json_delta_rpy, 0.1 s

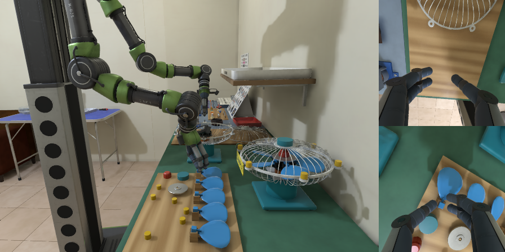R 444 -268 57, 27 -10 -96, 35 -91 20, 18, tips 0 -18 146, 12 17 146, -12 17 147. L 557 266 143, 0 0 -100, -18 -98 0, 36, tips 0 27 146, 12 -26 146, -12 -26 147. Base. Camera 335 -1019 407, 10 96 -25, 99 -11 -3

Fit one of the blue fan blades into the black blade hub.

{"right": {"position": {"x": 0.0, "y": 0.1, "z": -0.9}}}
